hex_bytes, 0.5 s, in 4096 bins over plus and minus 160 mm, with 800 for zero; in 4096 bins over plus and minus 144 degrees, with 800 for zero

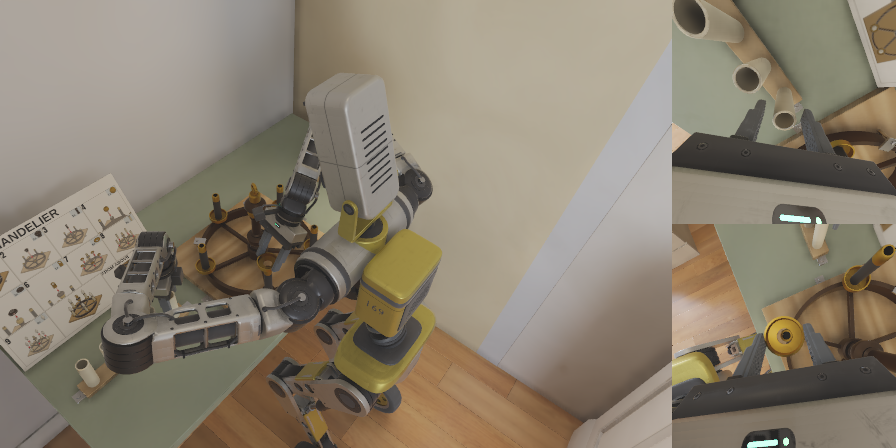R -89 960 744, -35 88 -32, -68 0 74, 53. L -334 1058 680, 0 100 0, -4 0 100, 50. Base. Camera 1147, 6 74 67, 100 -8 0

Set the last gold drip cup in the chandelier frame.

7CE7F088F8018068009C68008008008008008008B3800800800
